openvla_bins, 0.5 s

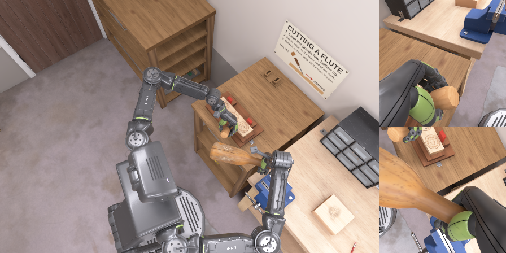R 313 196 1222, -24 71 66, 35 -57 74, 0, tips 13 52 118, 20 40 121, 5 35 118, -11 44 118, -28 47 108. L 185 35 1400, -14 77 62, -99 -13 -6, 28, tips -7 -24 120, 22 -64 124, 5 -69 126, -12 -73 122, -27 -66 109. Base. Camera 2278, -2 -42 -91

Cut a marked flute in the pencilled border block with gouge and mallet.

145 107 174 134 161 149 0 128 128 128 128 128 128 128 128 128 128 128 128 128 128 128 128 127 130 128 128 128 27 127 128 128 128 127 128 128 128 128 128 128 128 128 128 128 128 128 128
